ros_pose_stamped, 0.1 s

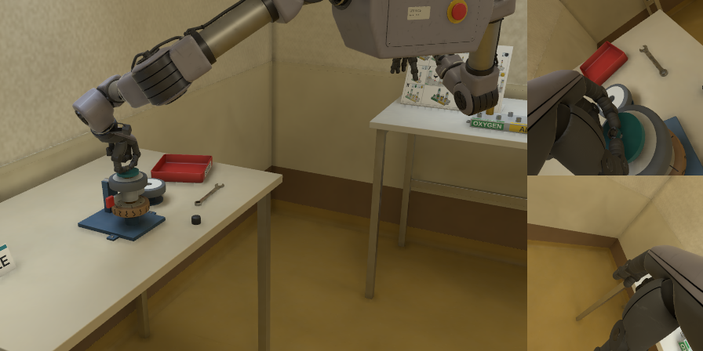R 522 -339 325, 0 0 -100, 100 0 0, 96, tips 15 -12 123, 26 105 124, 5 106 125, -16 106 122, -40 102 103. L 389 567 161, 0 0 -100, -81 59 0, 3, tips 15 -32 109, 22 -57 110, 5 -43 74, -11 -40 66, -27 -37 59. Base. Camera -1124 726 737, 88 -31 -37, -34 -94 0
right_pose: {position: {x: 0.5222, y: -0.3390, z: 0.3248}, orientation: {x: 0.707, y: 0.707, z: 0.000, w: 0.000}}
right_gripper: {position: 0.0960}
right_thumb: {thumb_x: 0.0150, thumb_y: -0.0120, thumb_z: 0.1231}
right_index: {index_x: 0.0259, index_y: 0.1054, index_z: 0.1244}
right_middle: {middle_x: 0.0050, middle_y: 0.1063, middle_z: 0.1253}
right_ring: {ring_x: -0.0161, ring_y: 0.1062, ring_z: 0.1217}
right_little: {little_x: -0.0397, little_y: 0.1020, little_z: 0.1032}
left_pose: {position: {x: 0.3888, y: 0.5673, z: 0.1610}, orientation: {x: -0.454, y: 0.891, z: 0.000, w: 0.002}}
left_gripper: {position: 0.0029}
left_thumb: {thumb_x: 0.0153, thumb_y: -0.0324, thumb_z: 0.1087}
left_index: {index_x: 0.0218, index_y: -0.0573, index_z: 0.1098}
left_middle: {middle_x: 0.0050, middle_y: -0.0432, middle_z: 0.0739}
left_ring: {ring_x: -0.0113, ring_y: -0.0401, ring_z: 0.0660}
left_little: {little_x: -0.0270, little_y: -0.0373, little_z: 0.0595}
base: {forward: 0.0000, left: 0.0000, turn_left: 0.000}

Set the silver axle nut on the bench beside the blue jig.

right_pose: {position: {x: 0.5221, y: -0.3389, z: 0.3247}, orientation: {x: 0.707, y: 0.707, z: 0.000, w: 0.000}}
left_pose: {position: {x: 0.3887, y: 0.5683, z: 0.1610}, orientation: {x: -0.479, y: 0.878, z: 0.000, w: -0.002}}
left_gripper: {position: 0.0000}
left_thumb: {thumb_x: 0.0163, thumb_y: -0.0359, thumb_z: 0.1065}
left_index: {index_x: 0.0218, index_y: -0.0542, index_z: 0.1077}
left_middle: {middle_x: 0.0050, middle_y: -0.0432, middle_z: 0.0714}
left_ring: {ring_x: -0.0113, ring_y: -0.0401, ring_z: 0.0635}
left_little: {little_x: -0.0270, little_y: -0.0373, little_z: 0.0575}
base: {forward: -0.0001, left: -0.0001, turn_left: 0.000}
